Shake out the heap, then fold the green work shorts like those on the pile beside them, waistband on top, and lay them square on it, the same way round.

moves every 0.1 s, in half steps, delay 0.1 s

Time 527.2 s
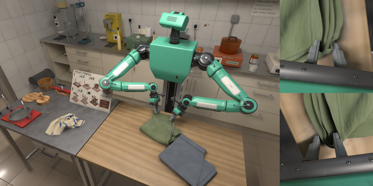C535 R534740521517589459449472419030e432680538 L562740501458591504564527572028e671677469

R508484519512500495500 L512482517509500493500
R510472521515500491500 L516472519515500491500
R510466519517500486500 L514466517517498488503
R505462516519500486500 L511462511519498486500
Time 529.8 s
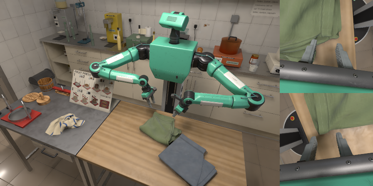C535 R521715516534593484446505416043e414652550 L564715487474592528563494578042e671659461

R443478447 L484478417
R447482445498502502505 L480482419496498500505
R448490443 L474490420
R452496442498502502506 L471496422498500500506
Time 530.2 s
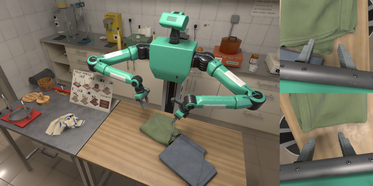C535 R511712505533593483445504417052e411646556 L561712471473593526562496578051e669657459

R456500440500502500500 L469500423500500500500
R458504440502502498506e500490496 L467504423500500500506e458500478
R460510437 L467510423502498498500e452500476
R462512439502502500500 L469514425
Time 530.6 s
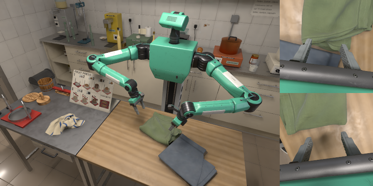C535 R500713490534593483444506417064e410643556 L553713452474593527562494578063e659657454

R471512450 L474512440
R481510466500502500500 L482510459500500500500
R493506485 L492504481
R498500498500500500503 L498500496500500500503
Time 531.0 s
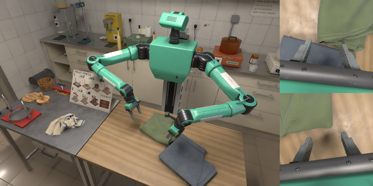C535 R495715482534593484443506418064e411644554 L549715442474592528562493579063e653658452

R500498502 L500498502
hold
hold
hold
R512508497502500500500 L496506504500500496500
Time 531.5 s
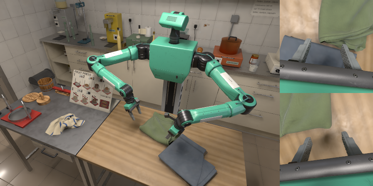C535 R495715482534593484443507418067e411644554 L549715442474592528562493578066e652658452

R521516490504500502500 L493516507499500494500
R529526483508502503500 L489526509499500492500
R532532479510502503500 L487534509499500490500
R532538481510500503500 L487538509499500488500
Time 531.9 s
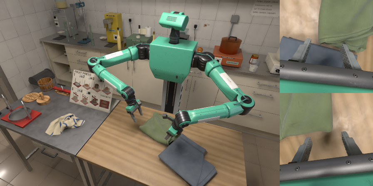C535 R499718479533594487443509419067e414646548 L547718443478593528561491579066e649659451

R529540485510500503500 L489538509499500488500
R521542492508500503500 L491540509499500490500
R516542495508500503500 L493542509499500490500
R512546495e520520476 L493546507
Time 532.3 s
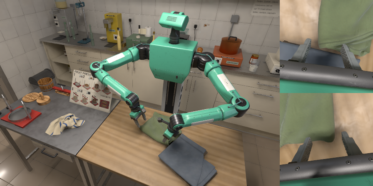C535 R505727476531595494442514420067e420650539 L545727444486595528560486579066e643662450

R510548495 L493548507
R508550497 L495552507
R506550499 L494548505
R502542502 L496540504
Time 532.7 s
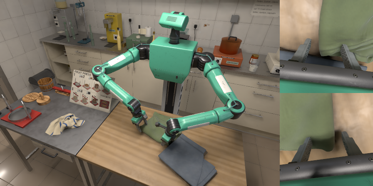C535 R507738474530595497442515420067e424655535 L543738445488595528560485579066e639667450

R502528502 L498528504
R502514500 L500516504
hold
R500504500500502500503
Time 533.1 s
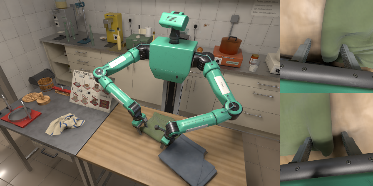C535 R507744474530595496442515420066e425659534 L542744446488595527560485579067e637670451

R500504500500500500503
hold
hold
R500504502500500500493 L502504504500502500493
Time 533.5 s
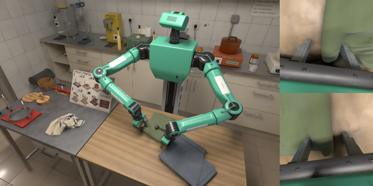C535 R507744475530595496442515420068e425659534 L542744446488596527560485579066e637670451

R502504504 L505504506
R505504506500500500493 L505504508500500500493
R507502507500500500493 L507502509
R507502509 L507502509500500500493
